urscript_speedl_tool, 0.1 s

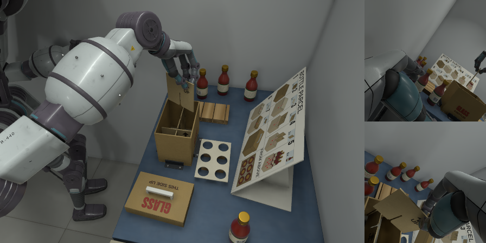R -3 479 638, 27 95 -14, 56 -4 83, 0, tips 22 48 152, 30 67 154, 6 65 154. L -312 631 946, 47 28 -84, -88 24 -41, 119, tips 21 13 152, 30 -130 154, 6 -130 154. Camera 776, -2 72 70, 100 3 0

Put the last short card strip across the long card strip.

speedl(in_tool([0.031, 0.000, 0.096, -0.26, 0.01, -0.55]), a=5) # right
rq_move(255) # right
set_thumb([0.000, 0.000, 0.000]) # right
set_index([0.000, 0.000, 0.000]) # right
set_middle([0.000, 0.000, 0.000]) # right
speedl(in_tool([0.000, 0.000, 0.000, 0.00, 0.00, 0.00]), a=5) # left
rq_move(0) # left
set_thumb([0.000, 0.000, 0.000]) # left
set_index([0.000, 0.000, 0.000]) # left
set_middle([0.000, 0.000, 0.000]) # left
